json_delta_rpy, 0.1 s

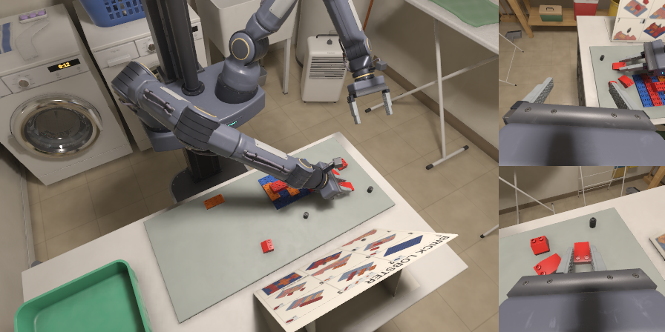R 578 265 882, 21 76 -62, 97 -26 0, 31. L 458 451 1003, 75 -14 -64, -18 -98 0, 110. Base. Camera 909 -254 1748, -52 27 -81, 49 87 -2

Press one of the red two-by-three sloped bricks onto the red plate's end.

{"right": {"grip": 0.00}}
